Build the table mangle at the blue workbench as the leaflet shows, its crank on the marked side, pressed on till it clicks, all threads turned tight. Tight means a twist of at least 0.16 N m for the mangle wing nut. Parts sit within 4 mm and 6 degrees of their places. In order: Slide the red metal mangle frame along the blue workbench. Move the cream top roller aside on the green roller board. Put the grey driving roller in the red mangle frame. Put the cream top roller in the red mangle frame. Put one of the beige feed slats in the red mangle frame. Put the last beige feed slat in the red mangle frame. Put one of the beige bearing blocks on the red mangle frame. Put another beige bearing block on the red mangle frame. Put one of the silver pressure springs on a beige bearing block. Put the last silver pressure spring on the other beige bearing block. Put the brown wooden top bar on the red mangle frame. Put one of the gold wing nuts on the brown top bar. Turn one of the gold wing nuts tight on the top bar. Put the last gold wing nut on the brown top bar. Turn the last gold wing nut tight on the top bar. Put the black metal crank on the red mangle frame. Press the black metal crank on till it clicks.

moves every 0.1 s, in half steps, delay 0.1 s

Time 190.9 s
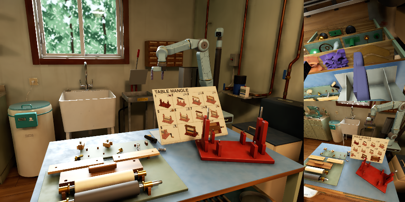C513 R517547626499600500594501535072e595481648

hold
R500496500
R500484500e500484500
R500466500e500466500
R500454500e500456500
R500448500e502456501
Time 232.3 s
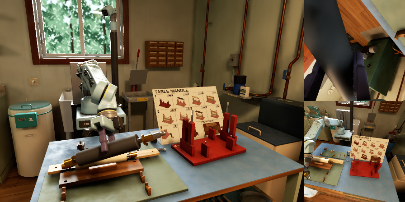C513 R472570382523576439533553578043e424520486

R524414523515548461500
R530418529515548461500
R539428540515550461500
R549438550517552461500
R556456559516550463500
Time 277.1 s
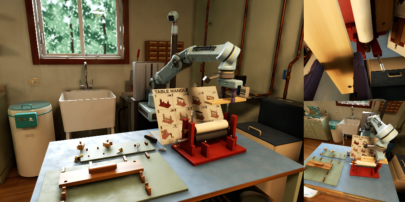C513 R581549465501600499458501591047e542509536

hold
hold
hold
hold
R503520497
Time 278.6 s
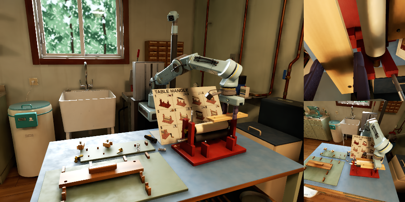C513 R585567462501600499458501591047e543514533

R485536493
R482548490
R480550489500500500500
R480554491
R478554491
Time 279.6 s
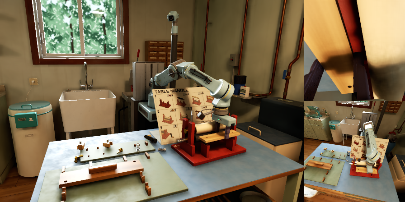C513 R577588458501600500457501591047e537521528

R500514500
R500516500
R502518501
R502512501
hold
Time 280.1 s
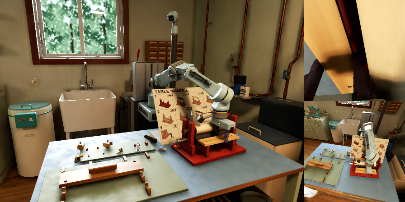C513 R576592458501600500458501591047e537523527

hold
hold
R502500501501500498510
R502500501501500498509
hold
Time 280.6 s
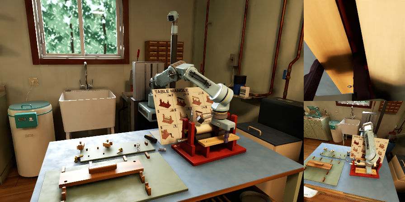C513 R577593458501600500458501591049e537523527

hold
hold
R497500501
R497494501
R499478502
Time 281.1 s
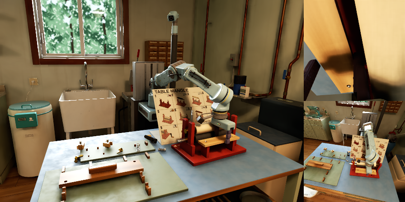C513 R576593458502600500458501591056e537523527

R500460500500500500493
R500442500
R500428500
R500418500
R494408498
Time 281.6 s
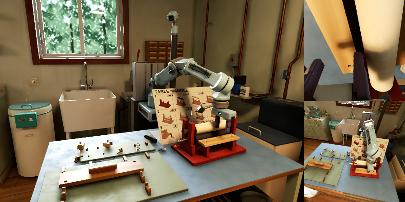C513 R576578459502600500458501591049e537518529

R481398500
R461398502
R429420504500504500500
R408454503502514501500
R415480503503536499500
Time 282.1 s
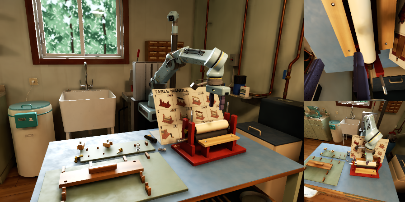C513 R565554459502600499460501592049e533508533

R430492502501558498500e445466513
R434496503499566496500
R432500503499568496500
R435500504501566496500
R436500502503568497500
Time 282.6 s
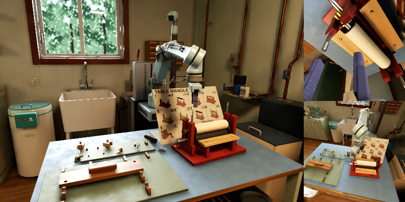C513 R545553459505600498513501599049e519498537

R432500503504568495500
R432500503504568495500
R435500504504566495500
R436500502504564495500
R434500501504564495500
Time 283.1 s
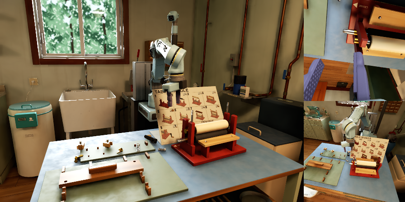C513 R527553460509600498570496572049e510493541

R441500501504558495500
R468498502503532499500
hold
R503500499500500500500
hold
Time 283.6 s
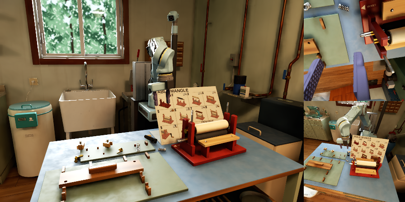C513 R518553460510599497589492545049e506491542

R491500501501508498500
R468500502503534497500
R444500503506556496500
R432500503506566494500
R434500503506566494500
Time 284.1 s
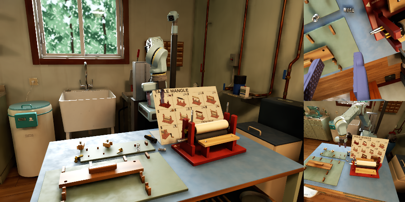C513 R509553460512599496598489517049e503490543

R434500503508566494500
R434500501509564492500
R434500501509566492500
R434500503509566492500
R434500503509566492500
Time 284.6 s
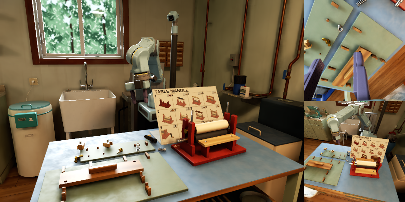C513 R491553461516599495588484455049e497491543

R434500501509564492500
R434500501511564493500
R436500502511564491500
R434500503511566491500
R434500503511564491500
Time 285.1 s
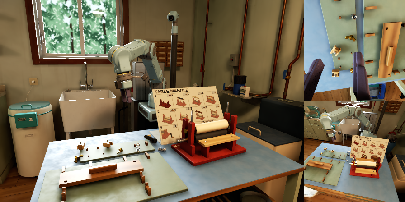C513 R473553461520598493543485411049e491495541

R434504501511564491500
R434510501513564492500
R438518503514564490500
R438530503511560491500
R441550501508544494500
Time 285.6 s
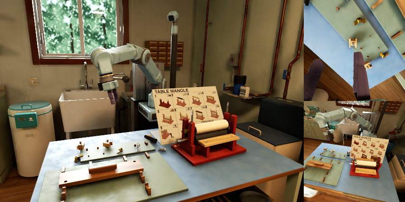C513 R456555461523597492483496402049e482503538

R447574501506526496500
R463602503503512499500
R482616503
R496608501
R500596500
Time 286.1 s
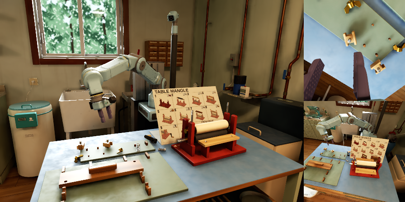C513 R446580462524597491466500406049e475513535

R500572500
R502546501
R499526502
R500506500
hold
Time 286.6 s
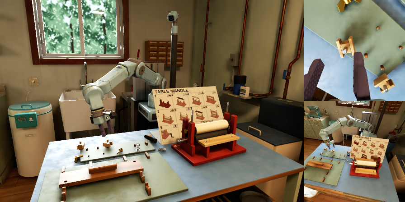C513 R445594462524597491466499406049e475520532

hold
R497518501501500498492
R495534503501502498500
R497540503
R501532503e492512497
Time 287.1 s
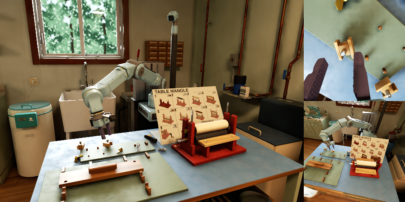C513 R445599462525596491465500406041e474522532

R504528499e494510500
R503526499
R504522499
R506516502
hold
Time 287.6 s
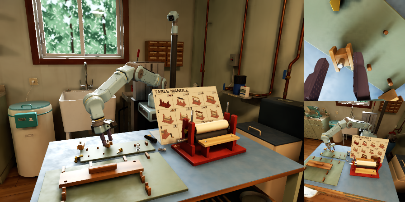C513 R446606462525596491465500406041e473525531

R502502501
hold
R498500499500500500460
hold
hold
hold
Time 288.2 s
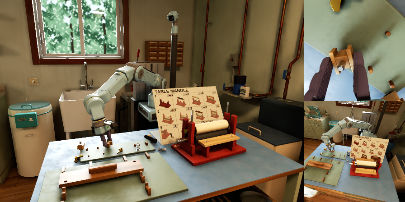C513 R446606462525596491465500406030e473525531

hold
hold
hold
hold
R500482500
R502462501
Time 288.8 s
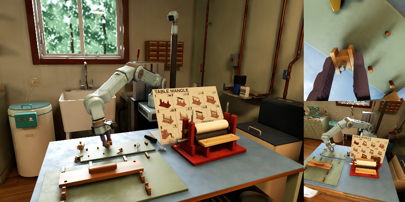C513 R446606462525596491465500406029e473525531

R509444499500502500500
R522442497500504500500
R549450493502510501500
R575462491502518501500
R595466485501524503500
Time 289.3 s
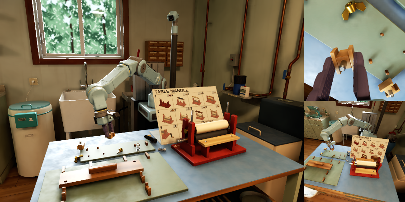C513 R452593462524597490461500408029e478516533

R609462483501526503500
R615460483501528503500
R617460484500528500500
R619460483500528500500
R618460482500528500500
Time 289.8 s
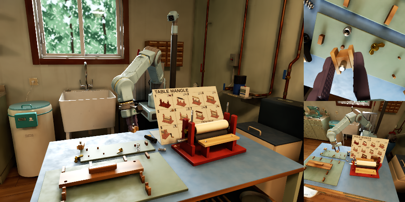C513 R481583458520597485440500420029e501502534

R619460483500530500500
R621458483500530500500
R620458481498528499500
R616460481498528499500
R606464485498526499500
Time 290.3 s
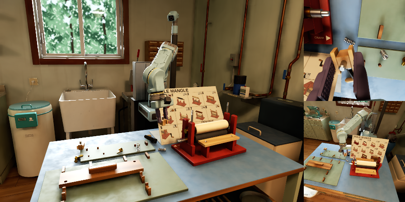C513 R514572454515597480420500439029e524496539

R595468485498524499500
R573476488498518499500
R553482492500512500500
R528490497
hold
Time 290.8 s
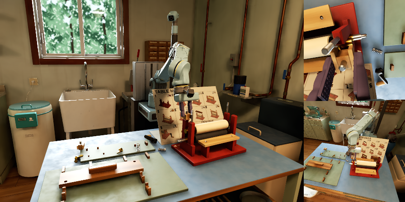C513 R537564451511596476410500456029e539497542

R500500500499500497500
hold
R498500499500500500500
hold
R502504501501498498500
R506508500501496498500
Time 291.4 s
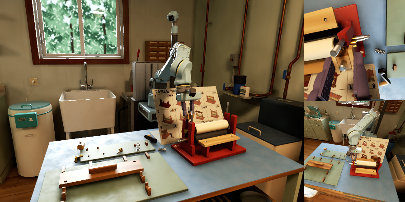C513 R538564451512596476410500457029e539497542

R504514499
R502518501
R500516500
R500514500
R500510500
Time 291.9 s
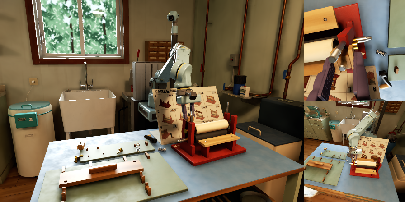C513 R539567451513596476411501455029e539499541

hold
hold
R500516500
R500532500
R500534500
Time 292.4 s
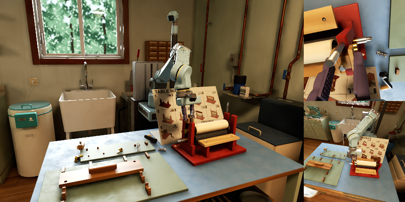C513 R539570451513596476411501455029e540499541

R500524500
R500514500
hold
hold
hold
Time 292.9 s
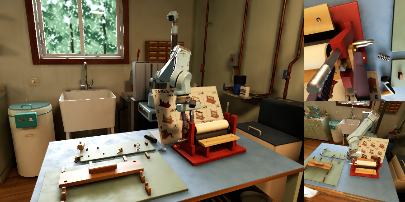C513 R539576451513596477411501455029e540501540

hold
R500500500500500500510
R500500500500500500509
hold
hold
hold
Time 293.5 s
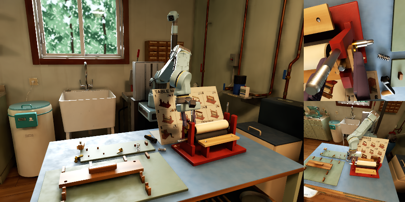C513 R539576451513596477411501455038e540501540

R498500499
R496496499
R493480502
R491464508500498500511
R483456513502492501500
